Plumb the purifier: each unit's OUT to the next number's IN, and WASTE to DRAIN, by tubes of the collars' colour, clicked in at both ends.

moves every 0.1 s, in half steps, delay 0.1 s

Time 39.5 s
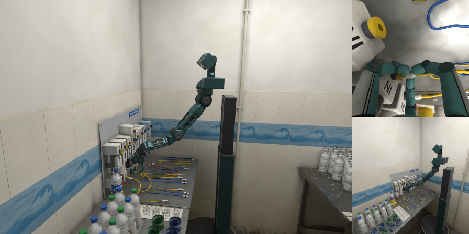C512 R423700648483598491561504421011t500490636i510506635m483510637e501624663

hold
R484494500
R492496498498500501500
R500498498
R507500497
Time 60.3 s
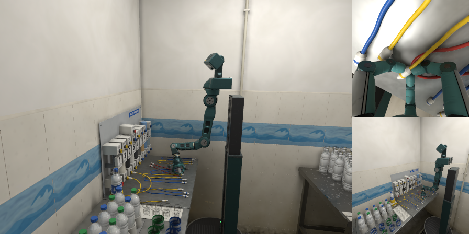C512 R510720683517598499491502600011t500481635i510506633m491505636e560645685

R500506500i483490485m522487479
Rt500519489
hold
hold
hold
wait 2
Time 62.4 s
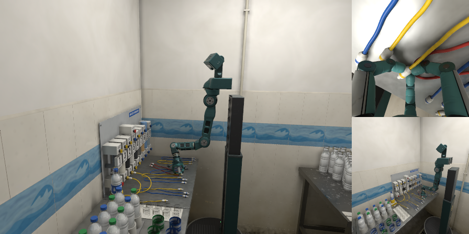C512 R507716682515599501488500599010t500481636i509505634m491505637e560645685

R443414473506476526500t500515492i489493490m517490485
R435418469507464530500
R431432470509456533500t500517490i486492487m519489482
R431454472509448533500t500517491i487492488m518489483
R432472476507446530500t500516492i488493490m517490485
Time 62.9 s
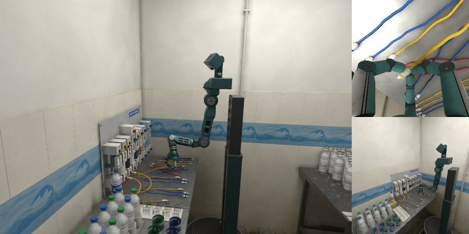C512 R490698675486599509458486590011t500481636i509505635m491505637e556644683

R435488479508444527500t500516491i487493488m518490483
R438494482509442523500i488493489m517490484
R443496481512442521500t500516491
R446498484512442521500
R450500485512442519500
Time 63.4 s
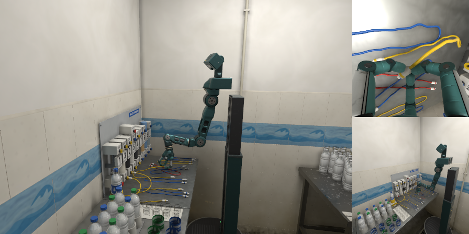C512 R474696670463593504425467557011t500481636i509505635m491505637e548643682

R452500485512440517500
R456500486513440515500
R460500487513440515500
R466502488513440515500
R468502489513440515500
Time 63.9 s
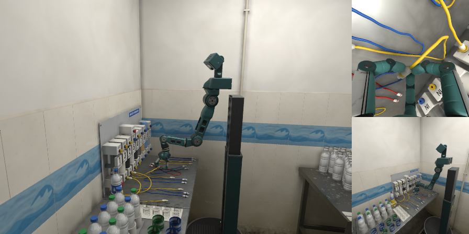C512 R462696666451587491413451507011t500481636i509505635m491505637e541641680

R470502489511440513500
R472500489511440513500
R473500492513440513500i487492488m518489483
R477500493513440513500i488493489m517490484
R479500495516440512500i487492488m518489483
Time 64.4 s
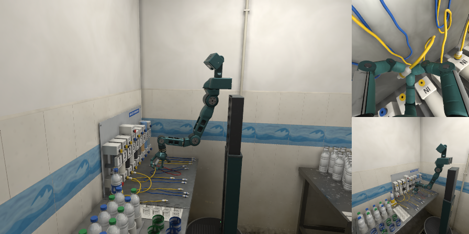C512 R455696664450583474429444458011t500481636i509505635m491505637e537639679

R480500497516442510500t500518489i485491486m520488481
R482500498513452507500t500520487i483490483m522487478
R485500501509466504500t500521487i482490482m523487477
R494500501505482503500t500518490i486492487m519489482
Rt500516492i488493489m517490485
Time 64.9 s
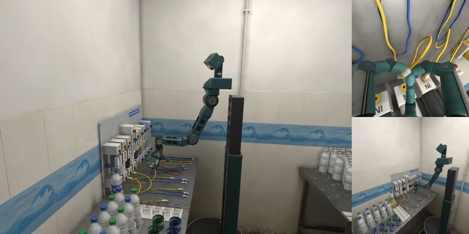C512 R451696663457583465453446430010t500481636i509505635m491505637e533638679

Rt500516491
Rm517490484
R500500500
hold
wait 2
B502500500
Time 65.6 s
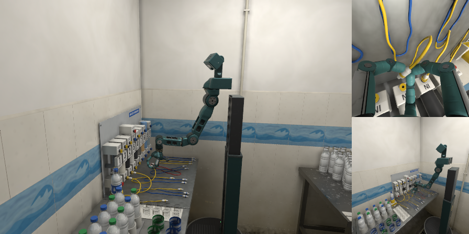C512 R451696663457583465453446430010t500481636i509505635m491505637e534638679

B509500500
B516500500
B515500501
hold
hold
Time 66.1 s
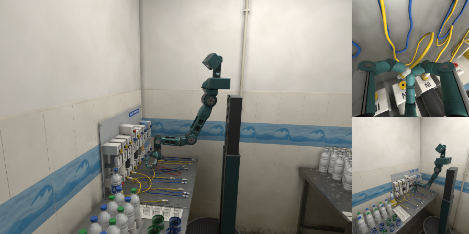C512 R446696664457583465453446430010t500481636i509505635m491505637e528638679

hold
hold
hold
hold
hold
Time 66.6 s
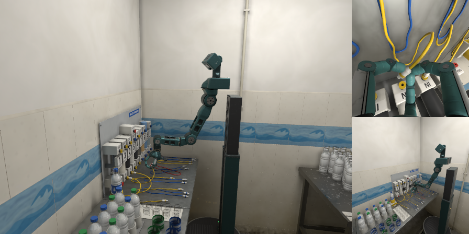C512 R447696664456583465454446430010t500481636i509505635m491505637e529638679

hold
hold
hold
hold
hold
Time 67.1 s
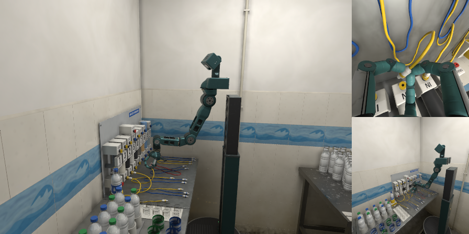C512 R447696664457583465453446430010t500480636i509505635m491505637e529638679

hold
R494500501504490501500
R489498502507478504500
R481496504511464507500
R472496506513456507500
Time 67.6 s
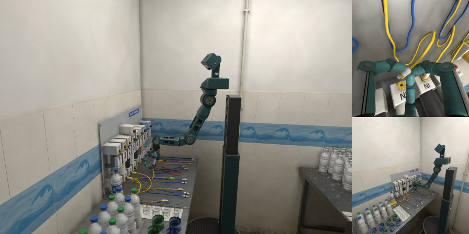C512 R445696664459584464462448424010t500480636i509505635m491505637e527637679

R459502507514452509500
R451508509512452509500
R451512509508462508500t500517490i487492487m518489483
R459512507503474507500t500519489i485491485m520488480
R479508503499486504500t500520487i483490483m522487478
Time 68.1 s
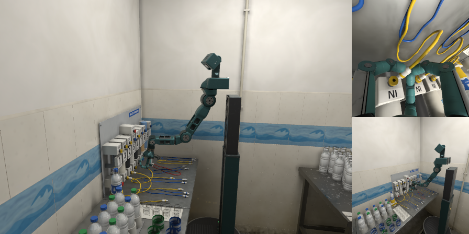C512 R434698666468585458497454411010t500481636i509505635m491505637e517631680

R491502502t500521486i482490481m523487476
Rt500518489i486492486m519489481
Rt500516491i488493488m517490484
hold
hold
